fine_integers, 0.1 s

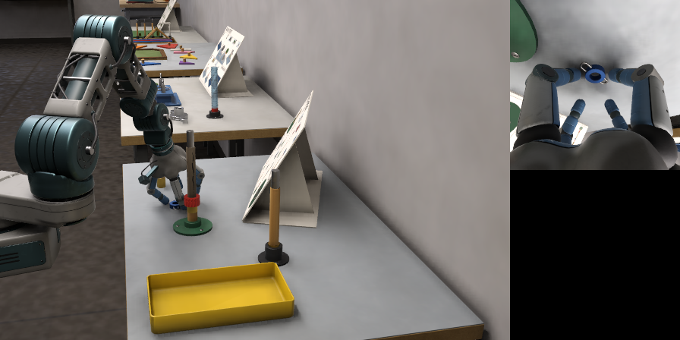R 517 260 31, 32 22 -92, 15 95 27, 66, tips 0 -45 157, 44 0 157, 0 40 157, -40 0 157. Base. Camera 106 -1155 642, 38 86 -35, 91 -40 1
51662,26040,3105,2744,27965,3602,6631,0,-4530,15732,4439,0,15721,0,4001,15684,-4017,0,15695,0,0,0

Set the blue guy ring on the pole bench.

51161,25661,5494,3228,27879,3519,7924,0,-5154,15775,5190,0,15795,0,4701,15684,-4717,0,15695,-18,1,4
